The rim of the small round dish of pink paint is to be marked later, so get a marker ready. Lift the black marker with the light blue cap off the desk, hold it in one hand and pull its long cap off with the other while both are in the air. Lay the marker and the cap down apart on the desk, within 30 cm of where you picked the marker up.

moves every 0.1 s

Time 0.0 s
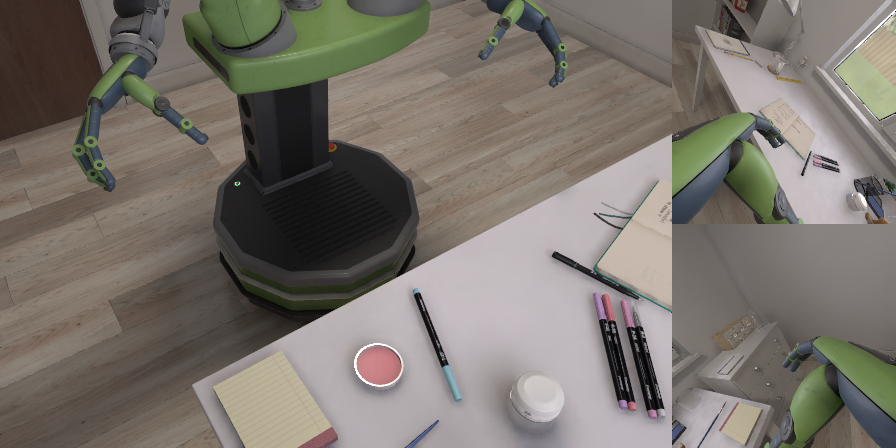C545 R442621405553557437424501436118t515472641i523610644m506610644e417512505 L581624471484544412405469502118t515527641i523390644m506390644e573512566

R500499501t500501500 L500499501m500501500
R505500500501500501500t500506502i500494500m500494500 L500499499500501499500t500495502i500506500m500506500
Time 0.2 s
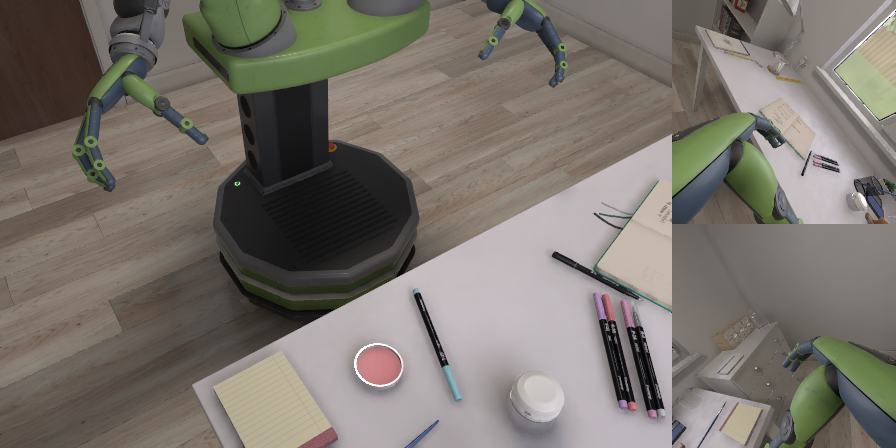C545 R442621405553557437424501436118t515473641i523610644m506610644e417512505 L581624471484544412405469502118t515528641i523390644m506390644e573512566

R512501498502501502500t500511502i500488500m500488500 L501499497501502497500t500489502i500512500m500512500
R525502494504502505500t500511504i500488500m500488500 L501500492501504493500t500489502i500512500m500512500
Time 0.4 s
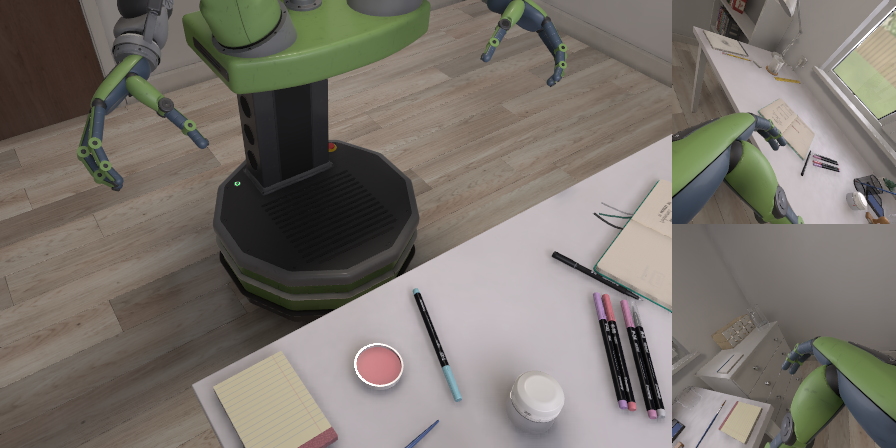C545 R444622404552558438423501436106t515480643i523602644m506602644e417512504 L581624470484545412404471503106t515520643i523398644m506398644e573512566

R539504490507503508500t500512501i500488500m500488500 L502500486502505489500t500491503i500512500m500512500
R550506488510504510500t500510500i500488500m500488500 L502500481503507487500t500491501i500512500m500512500
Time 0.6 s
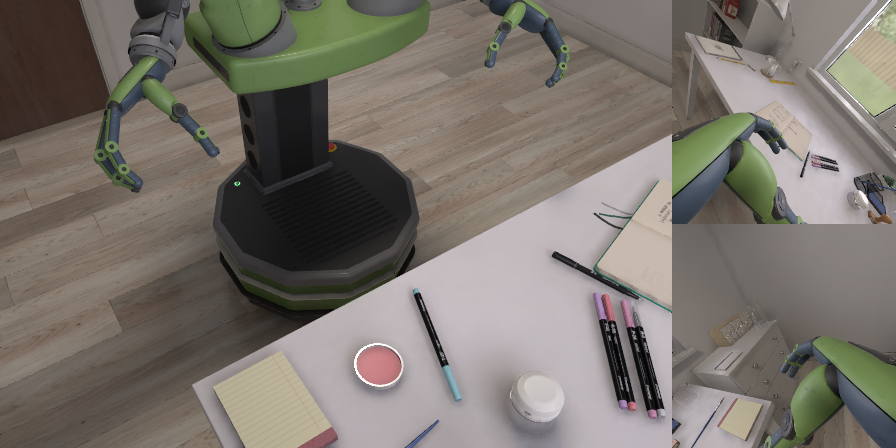C545 R450623402548563439422499437093t515487645i523595644m506595644e418512502 L581625467484547413403477506096t515516645i523405644m506405644e572513564

R557508486511505511500t500506498i500488500m500488500 L503500479503508485500t500491500i500512500m500512500
R559509486512506512500t500505499i500488500m500488500 L503500478503508485500t500495498i500512500m500512500
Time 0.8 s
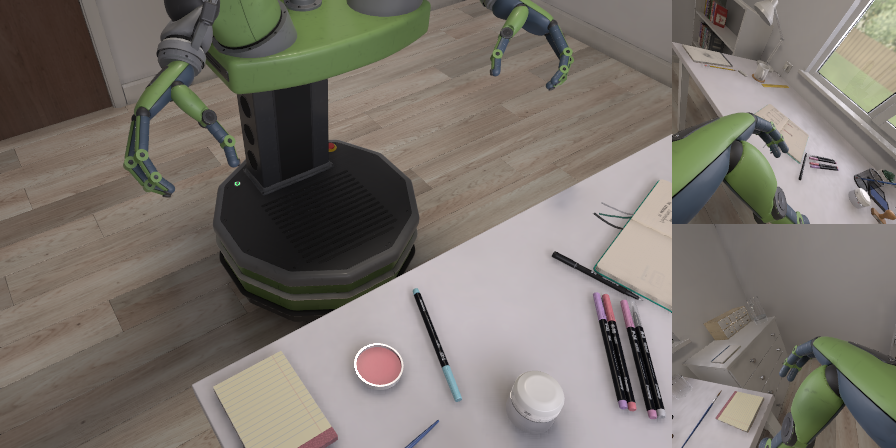C545 R460625400543569442420498440081t515491644i523587644m506587644e420513497 L582625464484550415402485510080t515508645i523413644m506413644e571513561

R562509485513508513500t500506501i500488500m500488500 L503500477504509483500t500498498i500512500m500512500
R564510485514510514500i500488500m500488500 L502500475504509482500t500499497i500512500m500512500
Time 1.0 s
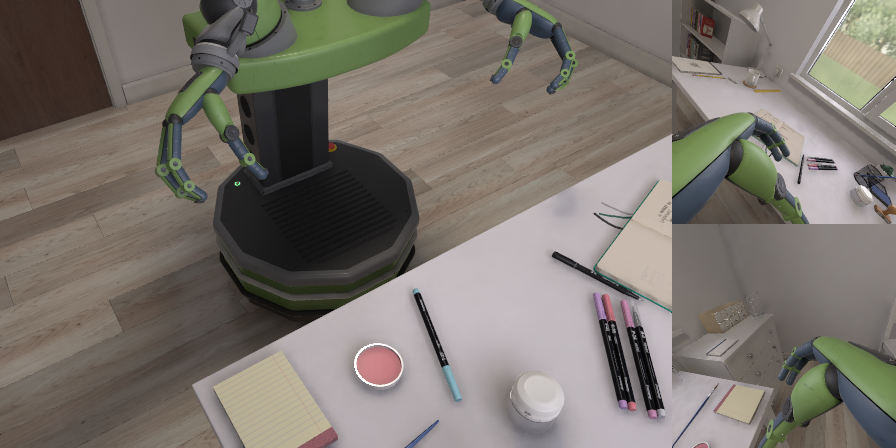C545 R469626397535576445418496443072t515493645i523579644m506580644e424515490 L582625460484554417401494514075t515511644i523421644m506421644e570514558

R565510486514511515500t500508499i500488500m500488500 L502500474504510481500t500494499i500512500m500512500
R564511486514512516500t500506500i500489500m500489500 L502501474504510481500t500490502i500511500m500511500
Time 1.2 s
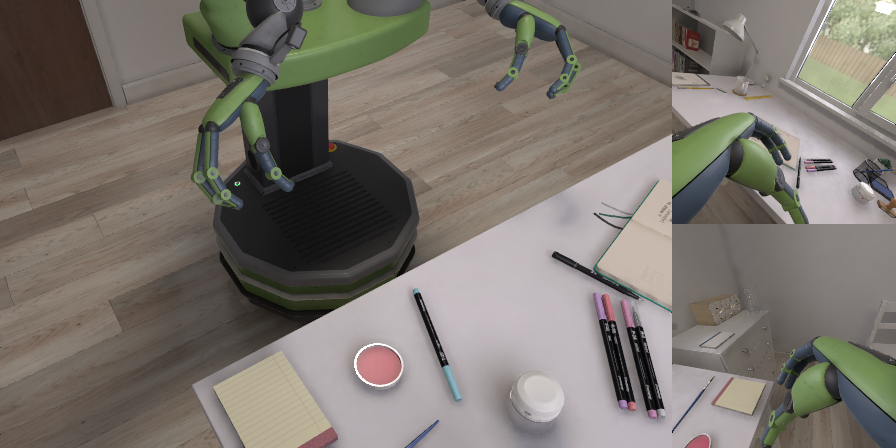C545 R479629395524583450415493448060t515497645i523572644m506572644e431518481 L582626455486557419402504520064t515507643i523428644m506428644e568515555

R561510487514513517500t500510501i500495500m500495500 L503501474504510481500t500488502i500505500m500505500
R559509487513514517500t500512502i500496500m500496500 L503500474504510482500t500489502i500504500m500504500
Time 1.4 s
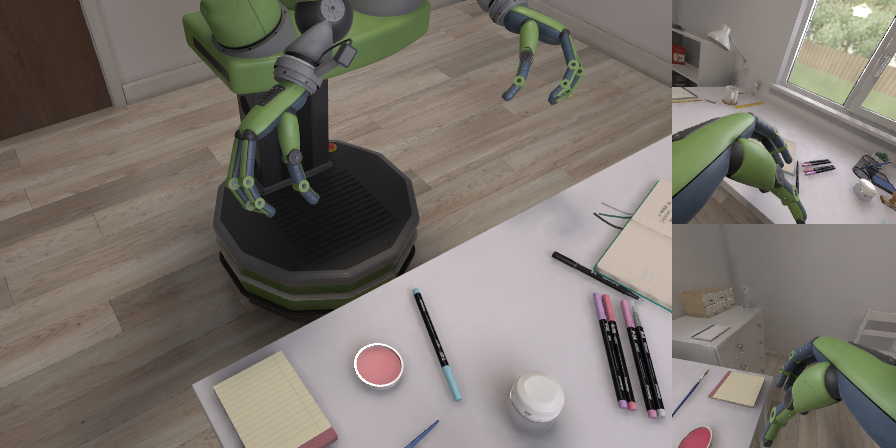C545 R489631393513588455412489454050t515503645i523568644m506568644e440523473 L583626451488561422404514526052t515499645i523432644m506432644e567517551

R556509487512514517500t500512501 L502500474504510481500t500489501
R554509487511514517500t500502501i500497500 L502500474504510481500t500488501
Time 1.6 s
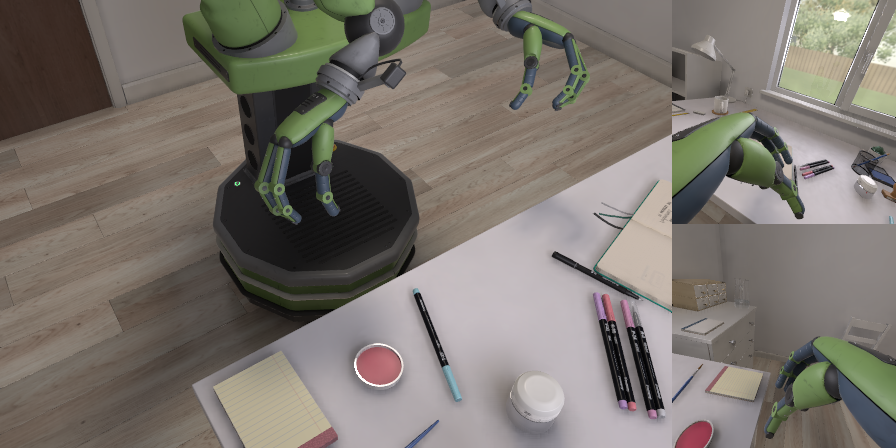C545 R497632391500592461410483460041t515510646i523566644m506567644e451529465 L584627447490564424408523532045t515493646i523434644m506433644e565518548

R551509488511514517500t500512501i499491497m500495498 L502501474504510481500t500497501i500503500m500502500
R550508488510514517500t500503500i500501500m500499500 L502501473504510481500t500488502i499509498m500504499
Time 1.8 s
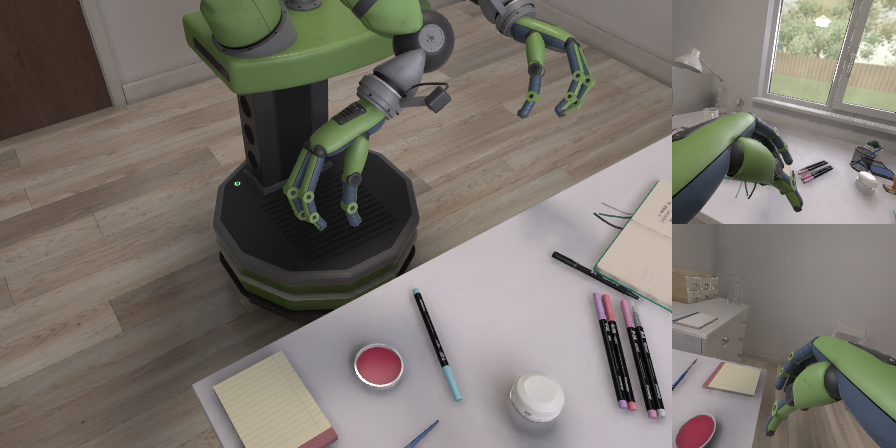C545 R505634389488594467409477466034t515514647i523562642m506565643e462536460 L584627442493567426413532538039t515489647i523435644m506434644e563519545

R548508488510514517500t500507500i500497499m500498499 L502500473504510482500t500497500i500499500m500499500
R546509488510513518500t500499500i501505502m500502501 L501501473504510482500t500493500i500502499m500501499
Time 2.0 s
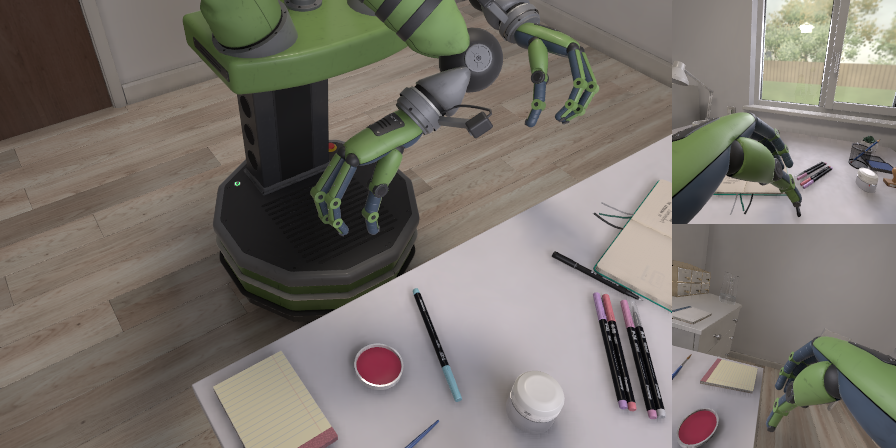C545 R512636387477594474409470472033t515516647i523563643m506565643e474545456 L585627438495570428419540544032t515484647i523437643m506435643e562521542

R542510488509512516500 L502500475503509482500t500501499i501494501m500498500e487511481
R539510489508511514500i500503501e571568500 L502501477503509483500e487511481
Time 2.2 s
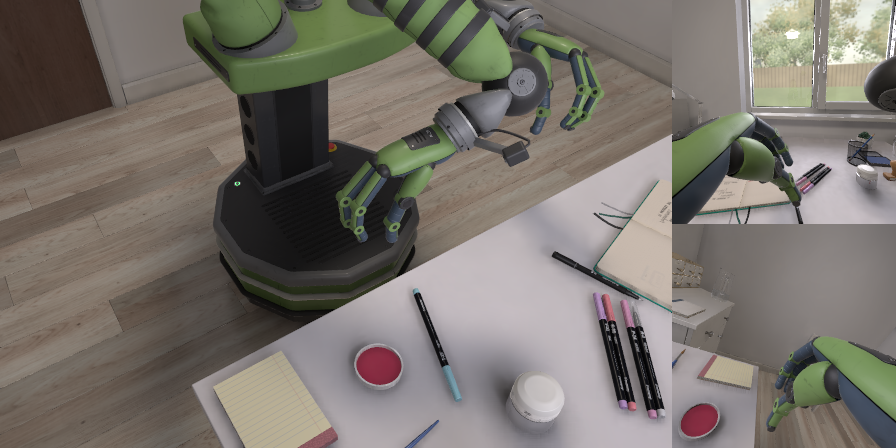C545 R519637386466592482410462476035t515515647i523566644m506566644e486556454 L586628433499571430426546549033t515483647i523436643m506435643e560523539

R534512491507510509500e562563506 L501500477503509483500
R530518492506507501500e549554507 L501500476504509483500i500499500
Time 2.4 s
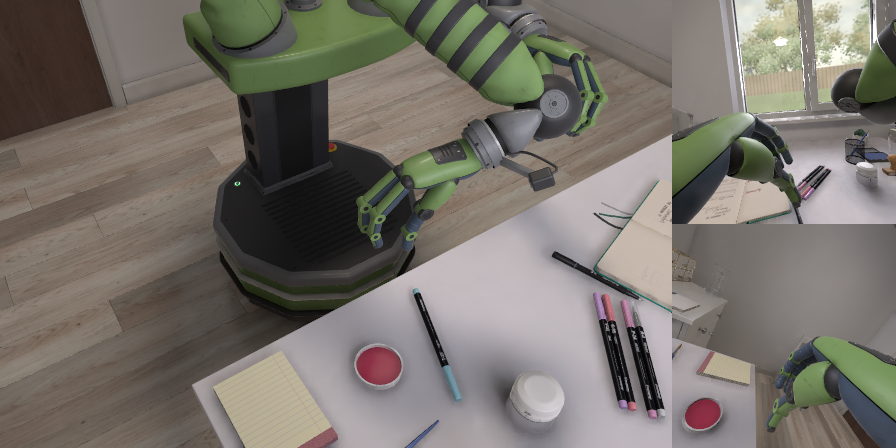C545 R524640384460591488411459480036t515515647i523566644m506566644e497566454 L586628430502573432433552553035t515484647i523434644m506434643e558524536

R525525493506504492500 L501501475504509482500
R519533493505502484500 L502501474504510481500
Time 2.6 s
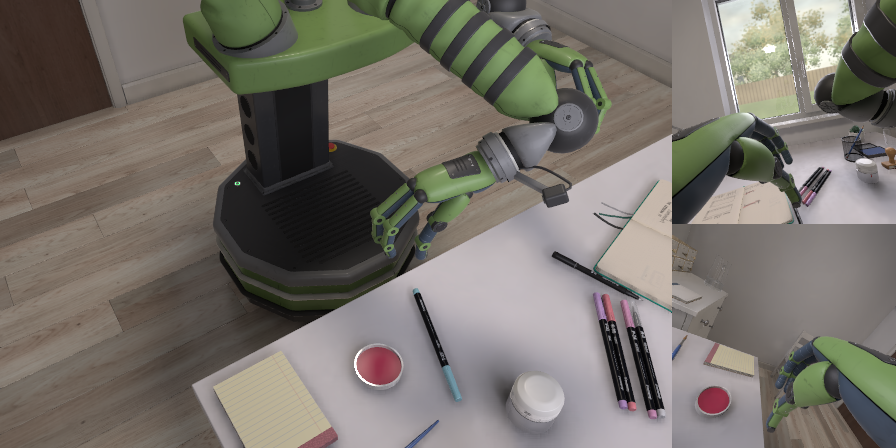C545 R528644383464593492409464480036t515515647i523566644m506566644e503574455 L586629425506574433442557558035t515484647i523434644m506434643e556526533

R515537495505500479500 L501501474504510481500
R513540495504500476500 L501501474504510481500
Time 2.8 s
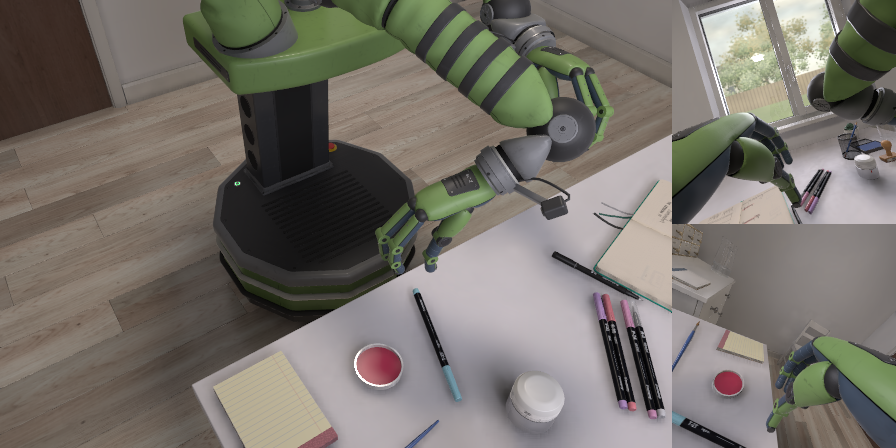C545 R531651382476597495405475480036t515515647i523566644m506566644e502577454 L587629421510575435452561563035t515484647i523434644m506434643e554528531

R510541496504500476500 L501501474504510482500
R508542496504500476500 L501501474504510482500
